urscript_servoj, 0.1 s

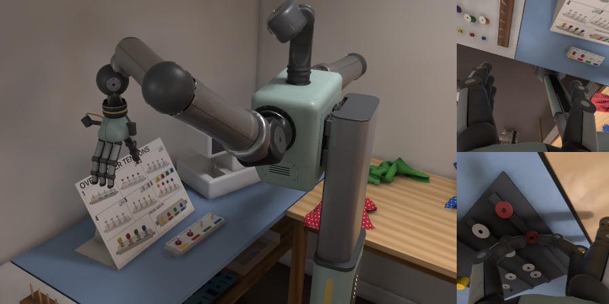R joints 84 104 -132 69 -44 17 -72, 128 -771 17, 0 0 -100, -69 72 0, 16, tips 0 -19 130, 23 102 129, 0 15 131, -23 102 129. L joints 161 53 -140 121 -84 38 -128, 409 338 428, 0 0 -100, 0 -100 0, 126, tips 0 76 145, 23 -74 147, 0 -74 147, -23 -74 147. Torso joints 807. Base. Camera -312 1330 1047, 35 -83 -43, -92 -40 2
servoj([1.4613, 1.8163, -2.3031, 1.2018, -0.7685, 0.2998, -1.2619]) # right
rq_move(223) # right
set_thumb([0.000, -0.019, 0.130]) # right
set_index([0.023, 0.102, 0.129]) # right
set_middle([0.000, 0.015, 0.131]) # right
set_ring([-0.023, 0.102, 0.129]) # right
servoj([2.8161, 0.9313, -2.4415, 2.1094, -1.4708, 0.6583, -2.2408]) # left
rq_move(0) # left
set_thumb([0.000, 0.076, 0.145]) # left
set_index([0.023, -0.074, 0.147]) # left
set_middle([0.000, -0.074, 0.147]) # left
set_ring([-0.023, -0.074, 0.147]) # left
set_torso([0.807])
set_base([0.000, 0.000, 0.0000])

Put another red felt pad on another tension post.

servoj([1.4618, 1.8143, -2.3067, 1.2001, -0.7663, 0.3016, -1.2605]) # right
rq_move(254) # right
set_thumb([0.000, -0.017, 0.128]) # right
set_index([0.023, 0.097, 0.133]) # right
set_middle([0.000, 0.010, 0.128]) # right
set_ring([-0.023, 0.099, 0.132]) # right
servoj([2.8157, 0.9305, -2.4410, 2.1093, -1.4704, 0.6587, -2.2400]) # left
set_base([0.000, 0.000, 0.0002])
